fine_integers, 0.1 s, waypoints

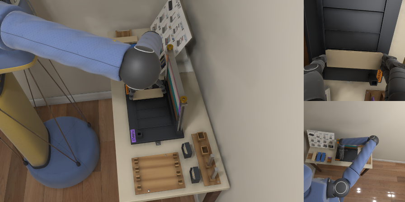R 633 -206 908, 0 0 -100, -100 8 0, 152, tips 0 -91 177, 15 86 178, -15 86 178. Base. Camera 455 -1075 2066, 13 57 -81, 97 -22 0
63260,-20646,90752,-21356,23031,92,15230,0,-9060,17672,1517,8609,17809,-1517,8629,17799,0,0,0

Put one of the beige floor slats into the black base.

63319,-20613,89996,-21307,22980,190,13928,0,-6505,18357,1517,6573,18298,-1517,6594,18289,10,8,6
